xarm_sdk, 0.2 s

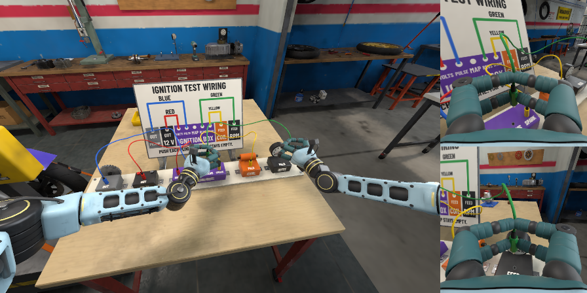R 620 -357 166, 98 19 -3, 19 -98 -1, 0, tips 19 -5 108, 19 6 107, -19 11 108, -19 -11 108. L 610 -46 181, 87 -50 -2, -50 -86 -4, 0, tips 19 5 108, 19 -6 108, -19 -11 107, -19 11 107. Base. Camera 137 -15 594, 75 -11 -65, -15 -99 0
right.set_servo_cartesian([620.0, -356.9, 166.5, -170.9, -88.0, 1.9])
right.set_gripper_position(0)
right.move_thumb(18.6, -4.7, 107.5)
right.move_index(18.6, 6.5, 107.5)
right.move_middle(-18.6, 11.2, 107.7)
right.move_ring(-18.6, -11.4, 107.8)
left.set_servo_cartesian([609.8, -46.1, 181.3, -109.6, -87.3, -100.5])
left.set_gripper_position(0)
left.move_thumb(18.6, 5.4, 107.7)
left.move_index(18.6, -5.6, 107.5)
left.move_middle(-18.6, -11.2, 107.4)
left.move_ring(-18.6, 11.5, 107.3)
base.move(0.0, 0.0, 0.0)

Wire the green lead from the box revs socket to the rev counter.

right.set_servo_cartesian([627.8, -355.3, 132.5, -176.3, -87.9, 7.0])
right.move_thumb(18.6, 2.4, 102.3)
right.move_index(18.6, -5.7, 97.5)
right.move_middle(-18.6, -1.6, 98.1)
right.move_ring(-18.6, 1.6, 98.1)
left.set_servo_cartesian([621.2, -52.6, 138.9, -109.8, -87.5, -100.0])
left.move_thumb(18.6, -2.1, 102.1)
left.move_index(18.6, 6.0, 98.0)
left.move_middle(-18.6, 0.5, 98.6)
left.move_ring(-18.6, -0.2, 98.5)
base.move(-0.1, -0.1, 0.0)
